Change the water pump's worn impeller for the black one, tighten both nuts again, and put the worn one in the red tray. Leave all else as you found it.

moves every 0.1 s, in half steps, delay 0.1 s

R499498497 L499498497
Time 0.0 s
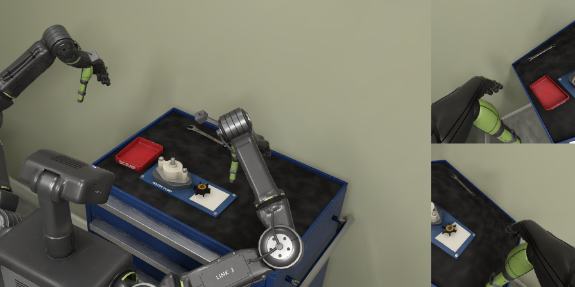C536 R533736547501600500549500587096t515488623i521606624m504606625r487607622l472604602e549727466 L425727617500600500450500413096t515512623i521394624m504394625r487393622l472396602e358724571

R499494497 L499494497
R499484497e500486500 L499484497e500486500
R499472497e500472500 L499470497e500472500
R499458497e500462500 L499456497e502462501
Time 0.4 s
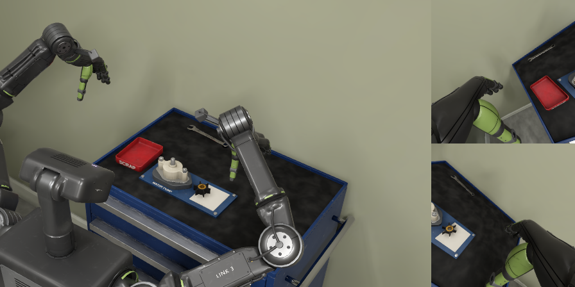C536 R533733547501600500549500587096t515488623i521606624m504606625r487607622l472604602e549726466 L425724617500600500450500413096t515512623i521394624m504394625r487393622l472396602e358723571

R499450497e498456504 L499448497e504456500
R498446499e498454504 L499446497e505452498
R499452497e499456502 L499454497e503456499
R499458497e500460500 L499460497e500460500
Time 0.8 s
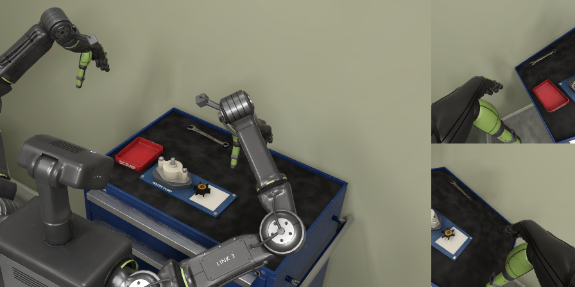C536 R533723547500600500549500587096t515488623i521606624m504606625r487607622l472604602e549716466 L425714617500600500450500413096t515512623i521394624m504394625r487393622l472396602e359713570

R499460497e500460500 L499460497e500460500
R499460497e500460500 L499458497e502460501
R499458497e500460500 L499458497e502462501
R499458497e502462501 L499460497e502462501
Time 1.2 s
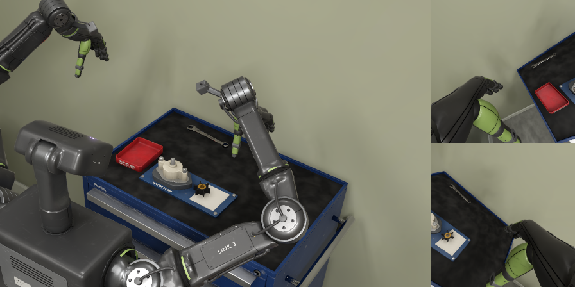C536 R533714547501600500549500587096t515488623i521606624m504606625r487607622l472604602e549707466 L425705617500600500450500413096t515512623i521394624m504394625r487393622l472396602e359705570

R499460497e502462501 L499460497e500462500
R499460497e502460501 L498458499e500460500
R499460497e502460501 L499458497e500460500
R499464497e503462499 L499464497e497462501
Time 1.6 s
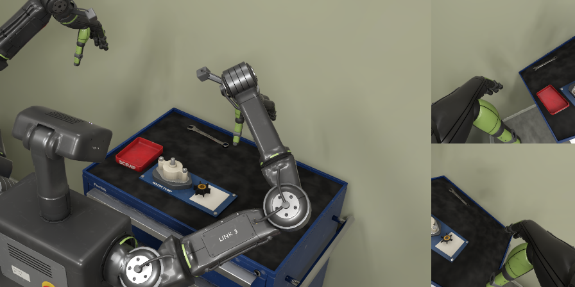C536 R533705547501600500549500587096t515488623i521606624m504606625r487607622l472604602e549698466 L425696617500600500450500413096t515512623i521394624m504394625r487393622l472396602e359696570

R499472497e504468497 L499474497e495470502
L499486497
hold
R499498497
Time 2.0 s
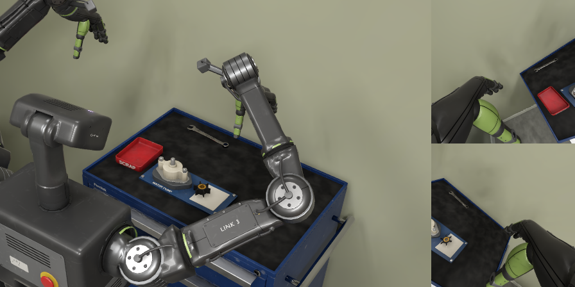C536 R533701547501600500549500587096t515488623i521606624m504606625r487607622l472604602e549692466 L425692617500600500450500413096t515512623i521394624m504394625r487393622l472396602e358689571

hold
hold
hold
B502507497
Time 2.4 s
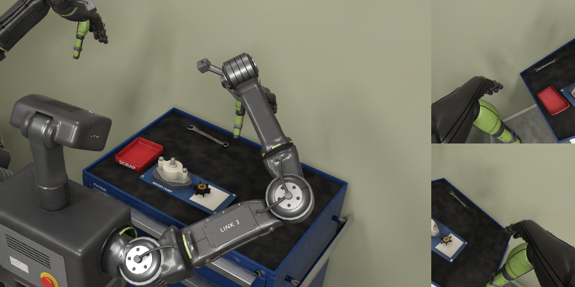C536 R533701547501600500549500587096t515488623i521606624m504606625r487607622l472604602e549692466 L425692617500600500450500413096t515512623i521394624m504394625r487393622l472396602e358690571

B506519490
B510531484
B512537482
B511535483
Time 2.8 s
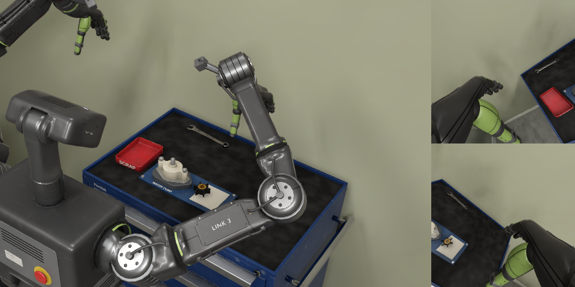C536 R530701549500600500552500585096t515488623i521606624m504606625r487607622l472604602e544692468 L425691623499600501447500415096t515512623i521394624m504394625r487393622l472396602e356690578

B507525488
B503510495
hold
hold
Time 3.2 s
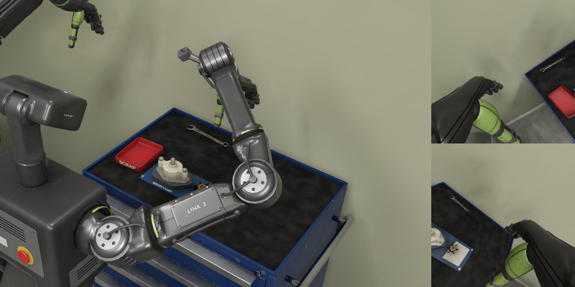C536 R523701556501600499555500584096t515488623i521606624m504606625r487607622l472604602e536692472 L420693633500600499445500416096t515512623i521394624m504394625r487393622l472396602e352689589

hold
hold
hold
hold
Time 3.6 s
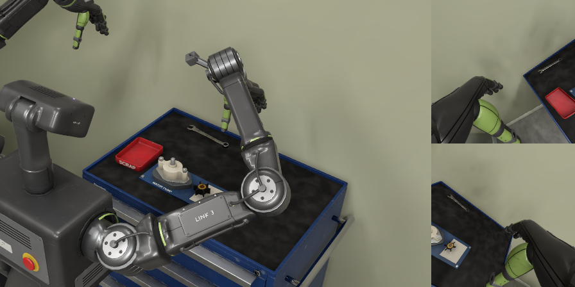C536 R526701553500600500555500584096t515488623i521606624m504606625r487607622l472604602e536692472 L423692630499600500445500417096t515512623i521394624m504394625r487393622l472396602e352690589

hold
hold
hold
hold
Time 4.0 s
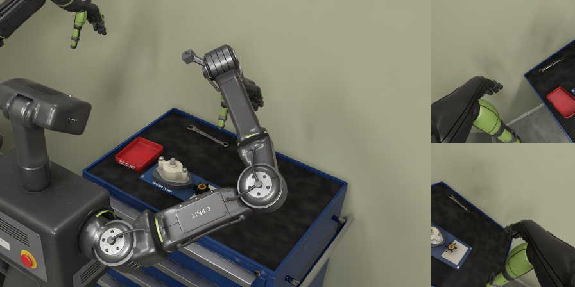C536 R524701554501600500555500584096t515488623i521606624m504606625r487607622l472604602e536692472 L422692631500600500445500417096t515512623i521394624m504394625r487393622l472396602e352690589

R497500501501500503500
R491502504502500505500 L497500501
R484506505503500511500
R477508506505498516500
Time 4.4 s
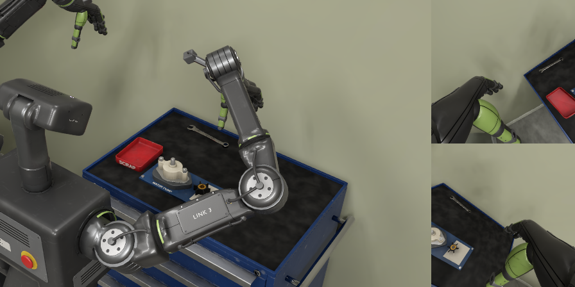C536 R524702555497600501555501584096t515488623i521606624m504606625r487607622l472604602e536692472 L422692631500600500445500417096t515512623i521394624m504394625r487393622l472396602e352690589

R470510507506498523500
R464510509508500529500
R457510509507502535500e505512498
R450508510508502542500e506514496
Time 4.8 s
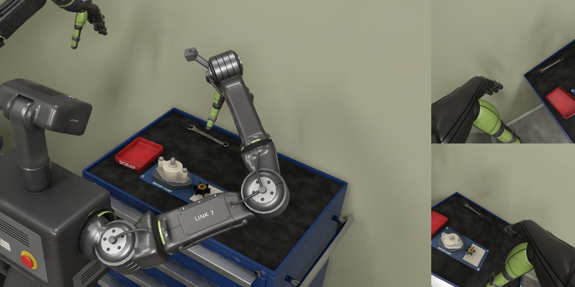C536 R516704557478598505554507584096t515488623i521606624m504606625r487607622l472604602e537695473 L422692631500600500445500417096t515512623i521394624m504394625r487393622l472396602e352690589

R444504509507502548500e508520497
R440500507505504556500e510524498
R435494505504506563500e512528495
R434484502503508569500e512530495
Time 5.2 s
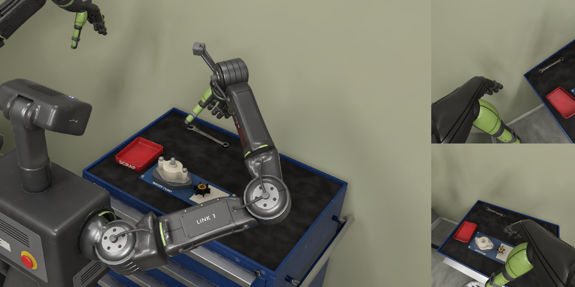C536 R502705559443582510549525583096t515488623i521606624m504606625r487607622l472604602e539699472 L422692631500600500445500417096t515512623i521394624m504394625r487393622l472396602e352690589

R435474500497510575500e511532497
R441462497492510581500e511532492
R447452493487512588500
R461442493482514592500
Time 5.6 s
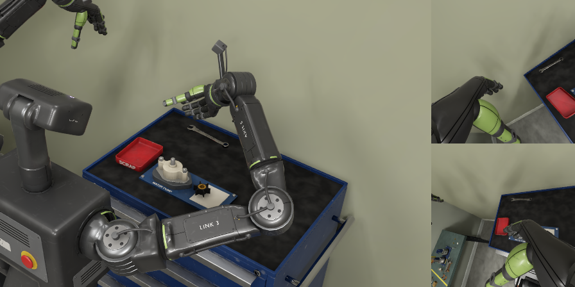C536 R487697559408537513532553578096t515488623i521606624m504606625r487607622l472604602e541706471 L422692631500600500445500417096t515512623i521394624m504394625r487393622l472396602e352690589

R474434493475512597500
R490428493468510603500
R510428494462510604500
R530430498456508608500
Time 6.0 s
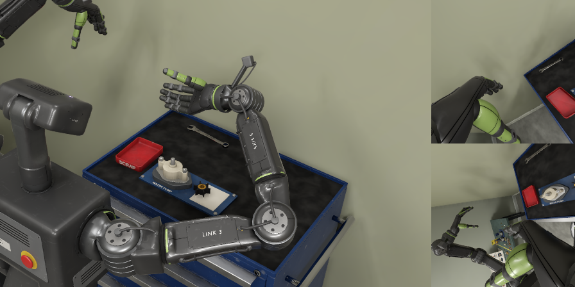C536 R482679559408469521488578561096t515488623i521606624m504606625r487607622l472604602e544714468 L422692631500600500445500417096t515512623i521394624m504394625r487393622l472396602e352690589

R549436501452504610500
R567448505447500612500
R580462510442494617500
R589482514442490617500
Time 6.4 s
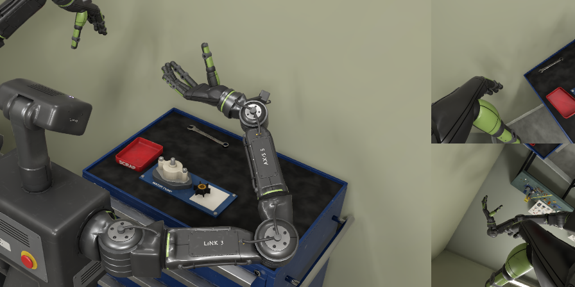C536 R496665561457423547427560532096t515488623i521606624m504606625r487607622l472604602e545722464 L422692631500600500445500417096t515512623i521394624m504394625r487393622l472396602e352690589

R596502518440488617500
R596522518439484619500
R590544517441480620500
R582562515442480621500
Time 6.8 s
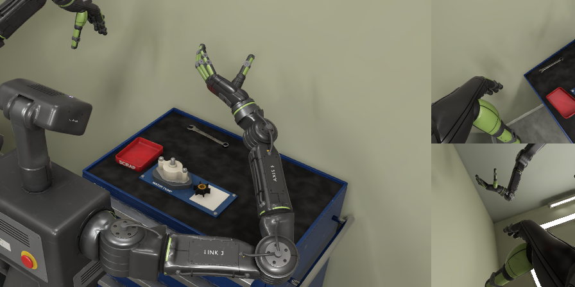C536 R520668567515444581401486509096t515488623i521606624m504606625r487607622l472604602e545728458 L422692631500600500445500417096t515512623i521394624m504394625r487393622l472396602e352690589

R571576511445478620500
R556586509445476620500
R537586503449476618500
R517582497451478617500
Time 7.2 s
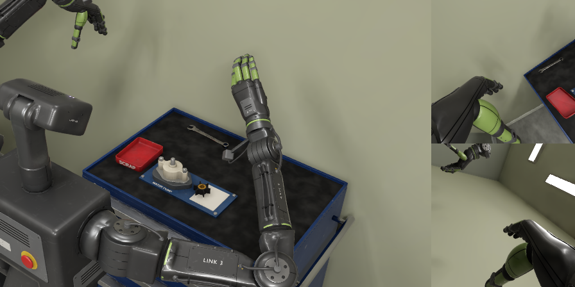C536 R535688571522507597447417518096t515488623i521606624m504606625r487607622l472604602e544734452 L422692631500600500445500417096t515512623i521394624m504394625r487393622l472396602e352690589

R501576498453482604500
R492570503450488580500e500504500
R489566508448496545500e503496515
R488566510449500516500e504498527
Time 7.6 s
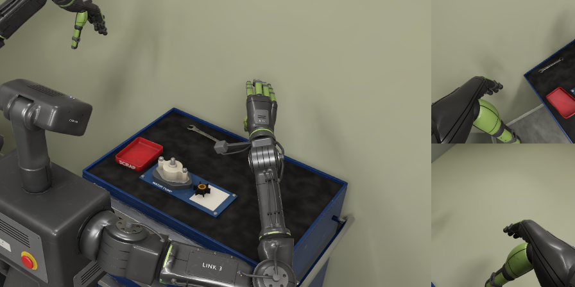C536 R535707571491549587506413550096t515488623i521606624m504606625r487607622l472604602e543737449 L422692630500600500445500417096t515512623i521394624m504394625r487393622l472396602e352690589

R490566506452502502500e504496527
R489566499452502498500
R489560490454500497500
R490552484457500496500
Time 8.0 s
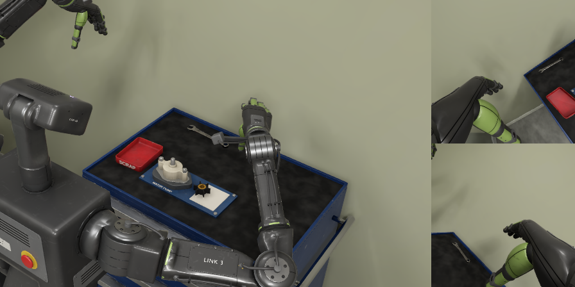C536 R533723572490577563508438578096t515488623i521606624m504606625r487607622l472604602e544736454 L422692631500600500445500417096t515512623i521394624m504394625r487393622l472396602e352690589

R491548478460500495500
R490544475461500493500
R491536473464498495500
R492530471466498496500
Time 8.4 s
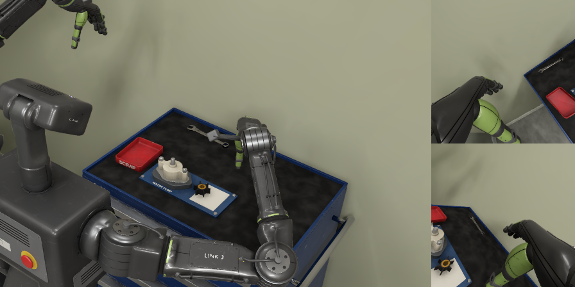C536 R531734566494593537506463593096t515488623i521606624m504606625r487607622l472604602e545733458 L422692631500600500445500417096t515512623i521394624m504394625r487393622l472396602e352690589

R494526472469500495500e502496519
R494522472471500494500e501498521
R495516475475498496500
R497512476479498496500
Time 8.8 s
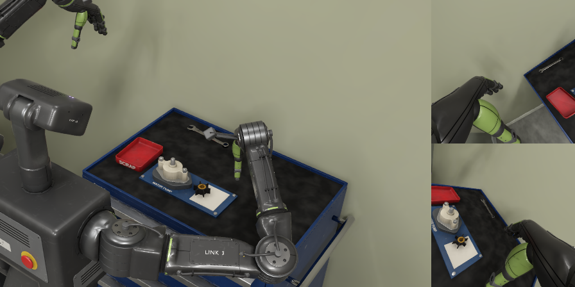C536 R530740559497599515505485599096t515488623i521606624m504606625r487607622l472604602e545732462 L422692631500600500445500417096t515512623i521394624m504394625r487393622l472396602e352690589

R498510479482500495500
R496506482486500497500
R496502487489500499500
R498502490492500498500
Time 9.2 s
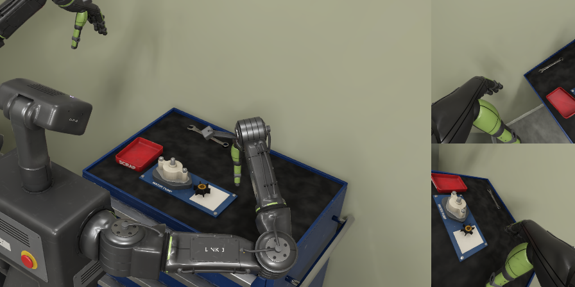C536 R530743555499600503504497600096t515488623i521606624m504606625r487607622l472604602e545730464 L422692631500600500445500417096t515512623i521394624m504394625r487393622l472396602e352690589

R499500493
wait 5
R496496498
hold
hold
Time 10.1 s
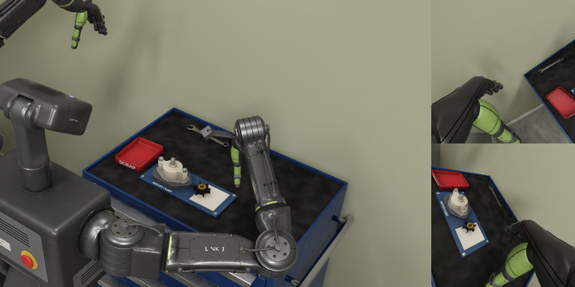C536 R530743554500600500504500600096t515488623i521606624m504606625r487607622l472604602e545730464 L422692631500600500445500417096t515512623i521394624m504394625r487393622l472396602e352690589

hold
R499498497m500498500
Ri498500500m500481499r500489501l500498501
Ri496500500m500456485r500458494l502476507
Ri495500500m502444462r502436467l506446496
Ri496500500m502457456r503447447l507438468
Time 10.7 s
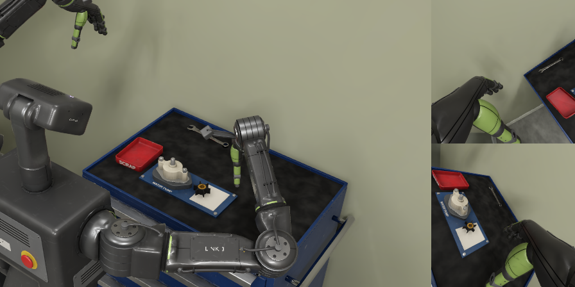C536 R530743554500600500504500600093t515488623i519606624m504586623r487592623l472599605e545730464 L422692631500600500445500417096t515512623i521394624m504394625r487393622l472396602e352690589

Rm502481467r502475453l504461454
Rr501496475l502487464
Rm500498493
Rm500500496r500501497
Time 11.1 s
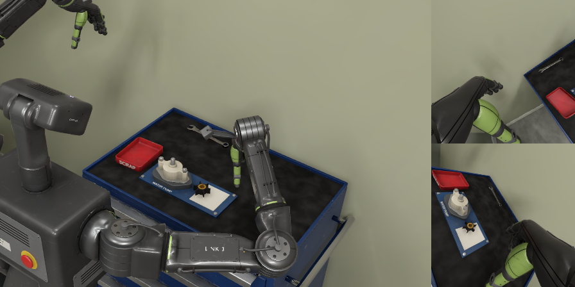C536 R530743554500600500504500600072t515488623i515605624m506544579r490540569l478539566e545730464 L422692631500600500445500417096t515512623i521394624m504394625r487393622l472396602e352690589

Rm500500497r500500498l501500498 Lm500502500
Li498500500m500519499r500511501l500502501
Rr500500499l500500498 Li496500500m500544485r500542494l502524507
Rl500500498 Li495500500m501556462r502564467l506554496
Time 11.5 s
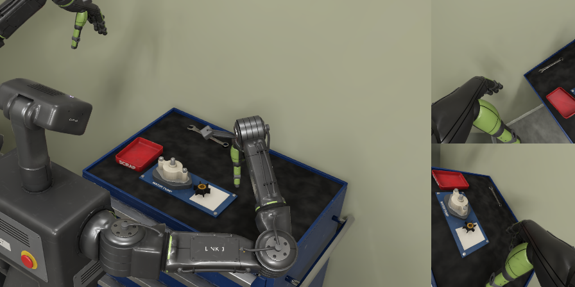C536 R530743554500600500504500600072t515488623i515605624m506544575r490540566l479539562e545730464 L422692631500600500445500417096t515512623i521394624m504398625r488395622l472396602e352690589

Lm502543456r503553448l507562468
Li498500500m502519467r502525453l504539454
Rl500500499 Ll502513464
Lm501501493r500500492
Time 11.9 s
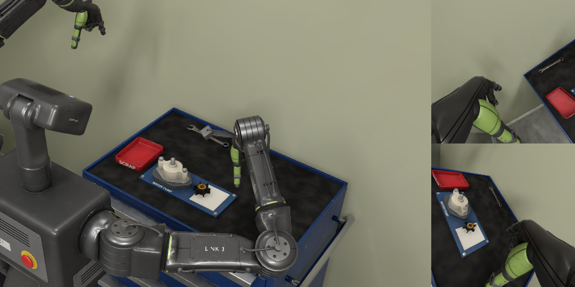C536 R530743554500600500504500600072t515488623i515605624m506544575r490540566l479539560e545730464 L422692631500600500445500417071t515512623i516396624m506456582r490460575l478462578e352690589

Rt500501501i500498501 Lt500499500i499501500m500500496r500500497l501500494
R498504499t500512502i500483500 L502502496t500489501i499511501
R497514496500498500500t500512501i500484500 L506510492500502500500t500488501
R497526496t500514501 L517524484500506500500t500486499i500515496
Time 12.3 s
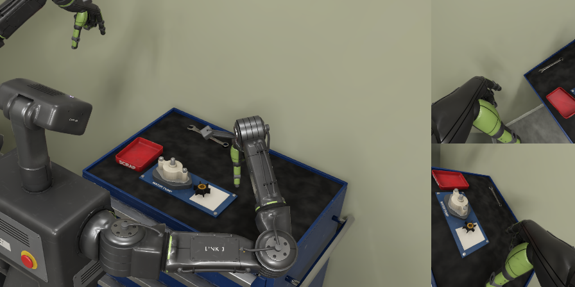C536 R530744554500600500504500600068t515490624i515601625m506544575r490540566l478539560e545730464 L422692630500600500445500417067t515509624i515398625m506456575r490460567l479461561e352690589

R499534497i500489486 L530538477500510500500t500488494i500513489l500500499
R499534497t500504499i501488483 L539552473500512500500t500487486i501514483
R499530497t500500497i501490485 L548562468500514500500t500489484i501511486
R498518499t500504493i501491494 L550566463500514500500t501490488i502510493
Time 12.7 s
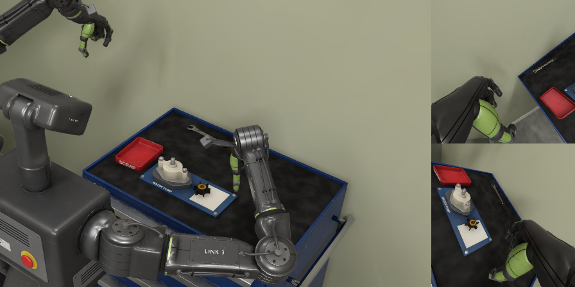C536 R530751554500600500503500600042t515504625i516579614m506544575r490540566l478539560e545733462 L429701626499600500439500420039t515491619i515418615m506456575r490460566l479461560e352693591

Rt500510486i501490499 L551568461500514500500t501488494i501510498
Rt500511483i501489500 L552570464498516499500t501490498i501511500e512520511
Rt501510487i501495500 L552568464498516499500t501489499i500505500
Rt501509494i500496500 L550568463500514500500i501505500
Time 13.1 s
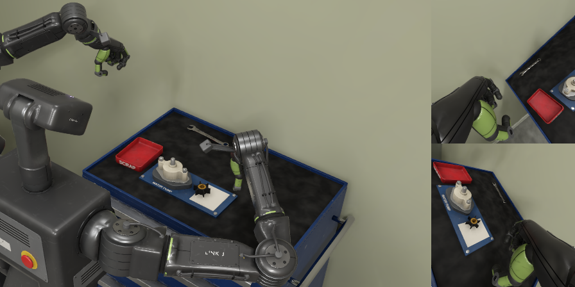C536 R530753554500600500503500600027t516514613i517568608m506544575r490540566l478539560e545734461 L441716619499600500431500428019t517478607i517431608m506456575r490460566l478461560e354698594

Rt501511498i500498500 L550566465501514498500t500502499i501503499m500500499r500500499
Rt501511500 L552568464501516498500t500495497i502511495m500500497r500500497l500499498
Rt500500499i501497498m500500499 L550568465500516500500t500501500i500501500m500501500r500499500l501500500
Rt501506497i502489495m500500497r500500498l501501498 L550570463498516499500t500498501m500500501r500500501e535518511
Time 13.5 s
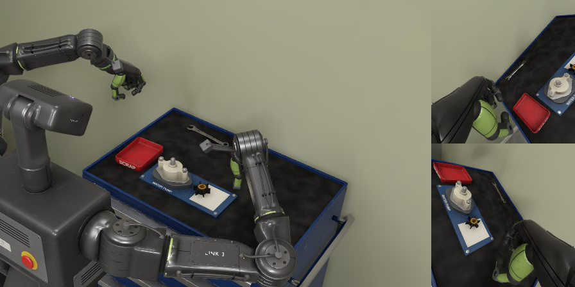C536 R530753554500600500503500600014t517526607i517565608m506544574r490540566l478539560e545734461 L453731611500600501423500436012t517473606i518437606m506456574r490460565l478461559e360703597

Rt500501500i500499500m501500500r500500501l501500500 L552568464498514499500t500500501i499499502m500500501r500500501
R497498496i499502502m500500501r500500501 L550566465501514498500t501492497i501508497m500500498r500500498l500500498
Rt500501501 L550568463501516498500t501499500i500499500m500500501r500499500l499500500
L546562467500514500500m500500501r500500501l500500501
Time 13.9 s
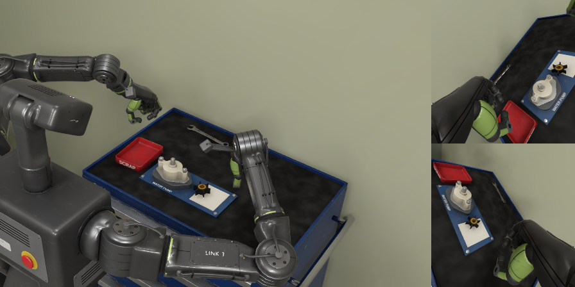C536 R530753554500600500503500600009t517529606i518561607m507543574r490540566l479539559e545734461 L465747604500600500416500446007t517470606i518439607m506457573r490460566l479461559e368707599

Ri500501500 L541552474500512500500i499494502
L529540479501508498500
L517526484501506498500
L507512490
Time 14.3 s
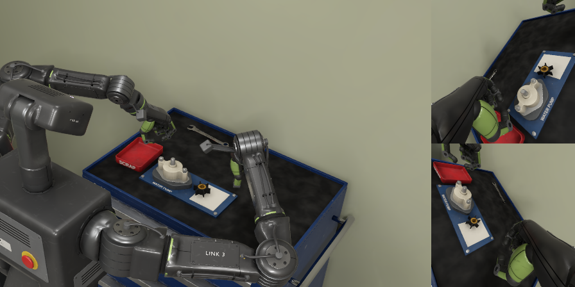C536 R530753554500600500503500600009t517530606i518564608m506543574r490540566l479539560e545734461 L474759598499600500411500454008t518470606i518436607m506457574r490460566l479461560e377713601

hold
hold
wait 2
R497498501
L496496500
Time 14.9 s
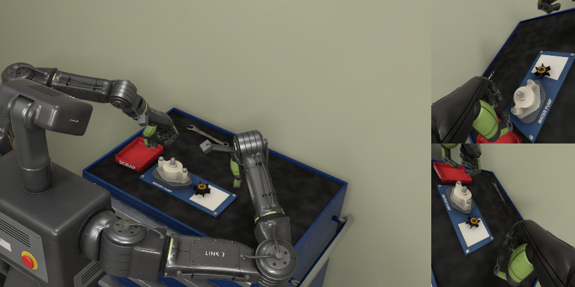C536 R530753554500600500503500600009t517530606i518564608m506543574r490540566l479539560e545734461 L475761597500600500411500455009t518470606i518436607m506457574r490460566l479461560e378714601

L493496501
hold
hold
hold
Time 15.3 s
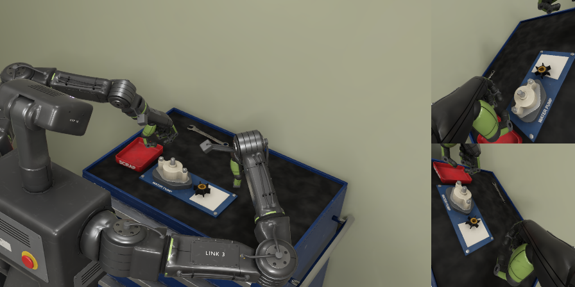C536 R530753554500600500503500600009t517530606i518564608m506543574r490540566l479539560e545734461 L475761597500600500411500455009t518470606i518436607m506457574r490460566l479461560e377714601

L498504499
L500510500
L500522500498502499500
L501532503e504512502
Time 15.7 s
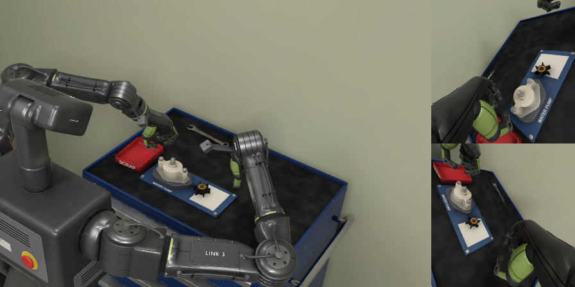C536 R530753554500600500503500600009t517530606i518564608m506543574r490540566l479539560e545734461 L475762597500600500411500455009t518470606i518436607m506457574r490460566l479461560e377714601

L500538504500502500500
L499538502
L498534499500502500500
L498522499
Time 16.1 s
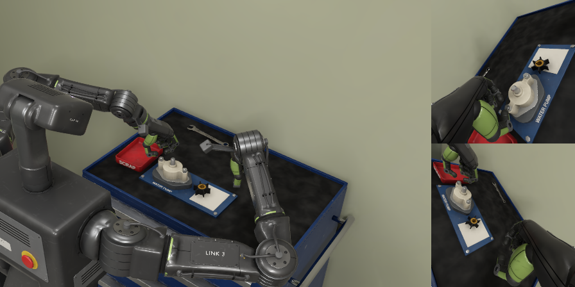C536 R530753554500600500503500600009t517530606i518564608m506543574r490540566l479539560e545734461 L476771598500600500410500456009t518470606i518436607m506457574r490460566l479461560e378718601

L498514499
L498508499t500495500i501505500
hold
hold
